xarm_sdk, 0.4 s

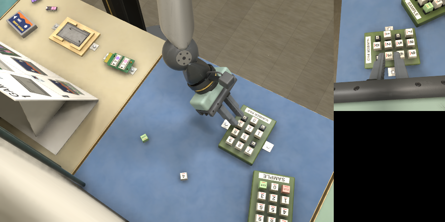R 570 -354 69, 66 -1 -75, -1 -100 0, 16. Base. Camera 673 -671 822, -31 29 -90, 83 54 -11
arm.set_servo_cartesian([570.2, -353.6, 69.0, -179.9, -41.1, -0.9])
arm.set_gripper_position(127)
base.move(0.0, 0.0, 0.0)

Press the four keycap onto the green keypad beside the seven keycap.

arm.set_servo_cartesian([553.7, -398.2, 77.1, -180.1, -40.7, -14.8])
base.move(0.2, 0.0, 0.0)
